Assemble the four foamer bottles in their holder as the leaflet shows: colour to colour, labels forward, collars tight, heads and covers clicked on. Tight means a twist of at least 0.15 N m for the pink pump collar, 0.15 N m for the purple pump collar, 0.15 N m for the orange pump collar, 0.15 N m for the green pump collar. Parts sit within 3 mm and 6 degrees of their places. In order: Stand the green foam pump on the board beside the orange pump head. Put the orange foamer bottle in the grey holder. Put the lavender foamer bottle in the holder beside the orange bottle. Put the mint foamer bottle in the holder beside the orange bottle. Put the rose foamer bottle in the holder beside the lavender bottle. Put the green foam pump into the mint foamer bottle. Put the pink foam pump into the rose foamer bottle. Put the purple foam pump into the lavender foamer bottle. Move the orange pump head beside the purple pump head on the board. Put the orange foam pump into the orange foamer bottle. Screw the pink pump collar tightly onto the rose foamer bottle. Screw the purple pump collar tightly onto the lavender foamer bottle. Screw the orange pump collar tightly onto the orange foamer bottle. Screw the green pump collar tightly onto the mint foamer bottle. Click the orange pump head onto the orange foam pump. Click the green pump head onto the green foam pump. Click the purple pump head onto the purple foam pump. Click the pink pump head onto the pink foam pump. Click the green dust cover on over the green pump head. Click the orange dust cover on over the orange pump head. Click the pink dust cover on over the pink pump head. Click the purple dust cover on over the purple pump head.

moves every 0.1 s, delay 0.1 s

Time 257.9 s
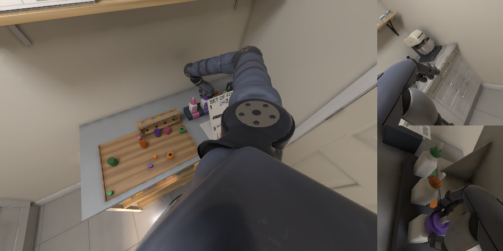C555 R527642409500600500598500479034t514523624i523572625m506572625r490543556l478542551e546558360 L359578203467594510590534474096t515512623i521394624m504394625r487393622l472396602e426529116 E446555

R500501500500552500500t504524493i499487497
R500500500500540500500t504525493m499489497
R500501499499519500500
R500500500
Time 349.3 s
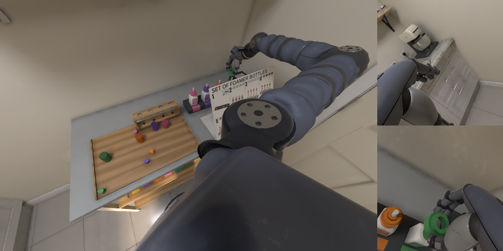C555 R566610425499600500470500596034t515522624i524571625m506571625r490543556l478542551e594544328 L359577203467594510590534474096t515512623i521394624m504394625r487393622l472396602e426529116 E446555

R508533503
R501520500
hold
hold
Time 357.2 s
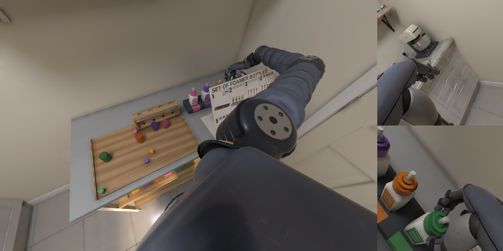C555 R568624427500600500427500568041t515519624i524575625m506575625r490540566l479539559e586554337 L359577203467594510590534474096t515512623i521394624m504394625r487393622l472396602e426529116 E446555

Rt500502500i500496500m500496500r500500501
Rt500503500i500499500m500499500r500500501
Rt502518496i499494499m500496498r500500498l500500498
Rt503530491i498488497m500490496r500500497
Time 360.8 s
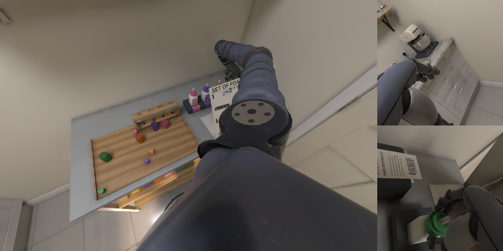C555 R568625427500600500597500475043t515519624i524578626m505576625r490543556l478542551e557556356 L359578203467594510590534474096t515512623i521394624m504394625r487393622l472396602e426529116 E446555

Ri500501500r500499504l501498505
R500500500500501500500r500500502l500499503
R500500500500498500500r500500502
R500500500500482500500l500500502
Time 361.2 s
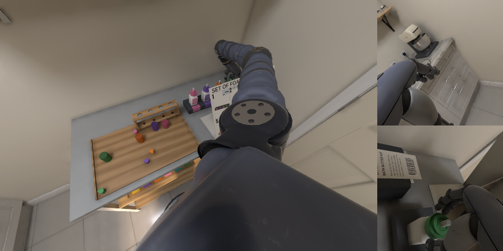C555 R568625427500600500597500476050t515514624i524579626m506579625r490541561l478540556e557556356 L359578203467594510590534474096t515512623i521394624m504394625r487393622l472396602e426529116 E446555

R501500500500465500500r500500502
R501499499500456500500r500500502
R500499499500454500500r500500502l500500502
R500499499500453501500r500500502e537485474 Le500501500
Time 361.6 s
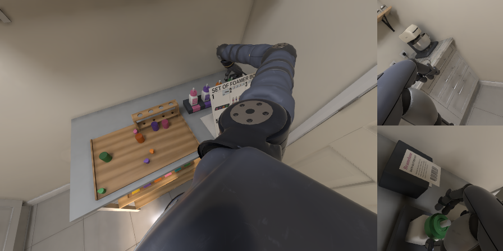C555 R568625427500600500593500536050t515514624i524579626m506579625r490541564l478540558e573549348 L359578203467594510590534474096t515512623i521394624m504394625r487393622l472396602e426529116 E446555

R500500500500452501500
R499501500500452501500r500499501
R500500500501453501500r500499501l501499501
R501499500501458501500
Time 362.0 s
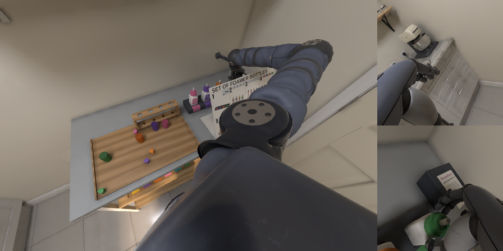C555 R568625427500600499546501589050t515514624i524579626m506579625r490540566l478539559e586543337 L359577203467594510590534474096t515512623i521394624m504394625r487393622l472396602e426529116 E446555

R501499500500465500500
R500500501500468501500
R501500501501471501500
R502499501501473500500
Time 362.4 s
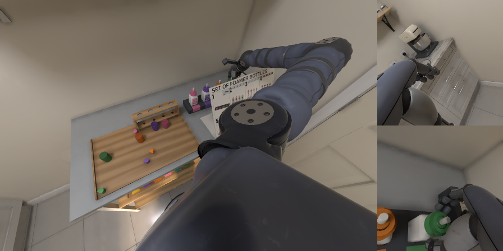C555 R568625427500600500497500600050t515514624i524579626m506579625r490540566l479539560e589541334 L359577203467594510590534474096t515512623i521394624m504394625r487393622l472396602e426529116 E446555

R502499501500474500500e505516496
R501499501500474500500
R500500500500472500500
R499500500500470500500
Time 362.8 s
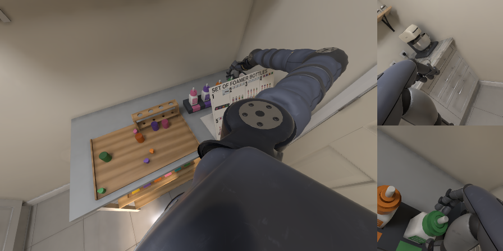C555 R568624427500600499458501591050t515514624i524579626m506579625r490540566l479539560e590549333 L359577203467594510590534474096t515512623i521394624m504394625r487393622l472396602e426529116 E446555

R499500500500471501500
R499499500501481501500
R499499500501493500500
hold
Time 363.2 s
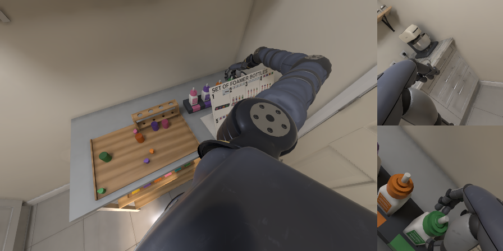C555 R568624427500600500434500575050t515514624i524579626m506579625r490540566l479539560e587553335 L359577203467594510590534474096t515512623i521394624m504394625r487393622l472396602e426529116 E446555

hold
Rt500504500i500496500m500496500
Rt500511500i500489500m500489500
Rt501508499i499496499m500497499r500500499l500500499
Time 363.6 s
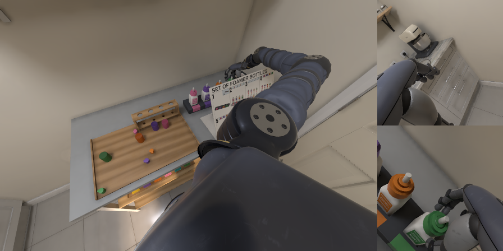C555 R568624427500600500434500576046t515516624i524577626m506577625r490540566l479539560e587553336 L359577203467594510590534474096t515512623i521394624m504394625r487393622l472396602e426529116 E446555

Rt500501500i500497500m500498500r500501500
Rt500501500i500497500m500499500
Rt501513498i499489499m500491499r500500499l500501499
Rt503527493i498485497m499486496r500500497l501500497
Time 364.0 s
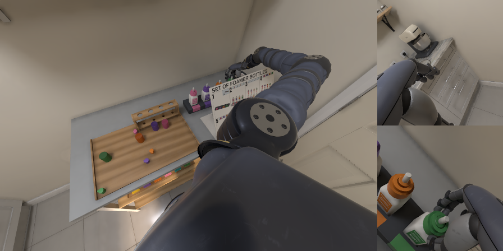C555 R568624427500600500434500576038t515520624i524573626m506572625r490541566l479539559e587553336 L359577203467594510590534474096t515512623i521394624m504394625r487393622l472396602e426529116 E446555

Rt503532490i498483495m499486495l501500497
R501500500500502500500r500500497l501500497
R501500500500513500500i498482495m500486495r500500497l501500498
R501500500499525500500t503526492i498485496m500488496l500500498
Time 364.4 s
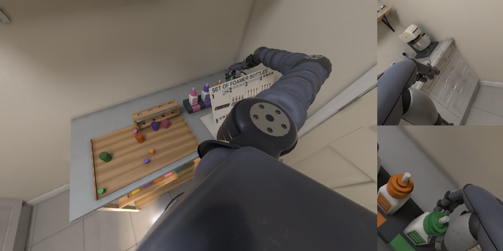C555 R568624427500600500441500581033t514522624i524571625m506569625r490540562l479539555e588552334 L359577203467594510590534474096t515512623i521394624m504394625r487393622l472396602e426529116 E446555

R501500499500530500500t503518496i499489498m500492498r500500497l500500498
R500500499500529500500l500500498
R499500499500527500500r500501497l500501498
R499501500500526500500i498488497e496485504
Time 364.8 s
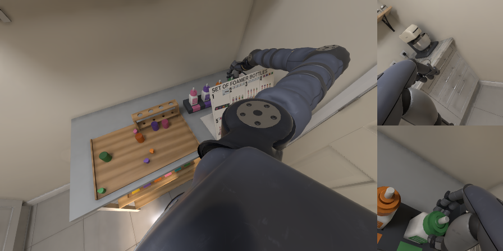C555 R568624427500600500480500598034t514522624i524571626m506570625r490540559l479539553e590543333 L359577203467594510590534474096t515512623i521394624m504394625r487393622l472396602e426529116 E446555

R499501500499526500500t503514497i498491498m500494498r500501498l500501499
R499501500499528500500r499501498l500501499e496499504
R500501500500531500500t503517496i499490498m500493498
R500500500500534500500t503521495i499488497m500491497r499501499l500501499
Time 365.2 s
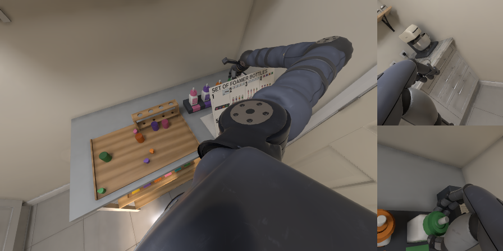C555 R568624427500600500516500599034t514521624i524571626m506569625r490542557l478541552e588541334 L359577203467594510590534474096t515512623i521394624m504394625r487393622l472396602e426529116 E446555

R500501501500539500500t503522494r500501499
R500501501500545500500t503522495
R500501500499548500500
R500501501499548499500
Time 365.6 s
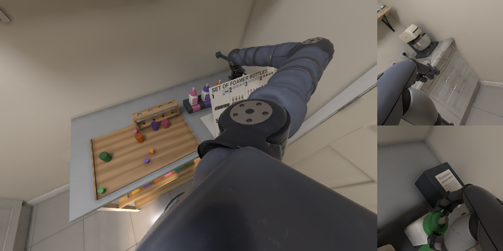C555 R568624427499600501576500565033t514522624i524571626m507569625r490543556l478541551e581545343 L359577203467594510590534474096t515512623i521394624m504394625r487393622l472396602e426529116 E446555

R500501501499548499500
R500501500499547500500t504521495
R500501500499546500500
R500501500499542500500e455516521
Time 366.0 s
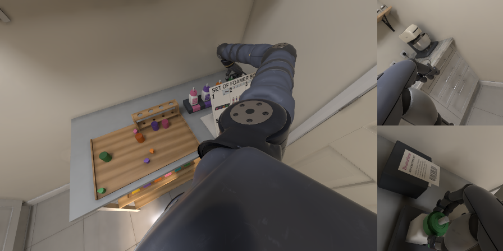C555 R568624428500600501600500500034t514521624i524571626m507569625r490543556l478541551e565553353 L359577203467594510590534474096t515512623i521394624m504394625r487393622l472396602e426529116 E446555

R499501499499525500500
hold
R500501500500502500500
hold
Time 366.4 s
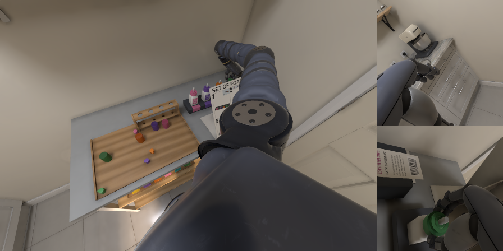C555 R568624427500600500597500478034t514521624i524571625m507569625r490543556l478541551e557556356 L359577203467594510590534474096t515512623i521394624m504394625r487393622l472396602e426529116 E446555

hold
hold
Rt503515497i498492498m500494499
Rt501504500i500498500m500498500
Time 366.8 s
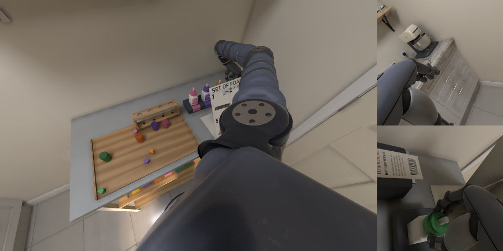C555 R568624427500600500597500477034t514521624i524571625m507569625r490543556l478541551e557556356 L359577203467594510590534474096t515512623i521394624m504394625r487393622l472396602e426529116 E446555

Rt500499500i500501500m500501500
R500501500t500498500i500502500m500502500
Rt500497500i500503500m500504500
Rt500496500i500505500m500505500r500500501
Rt501494500i500506500m500507500r500497503l500499501
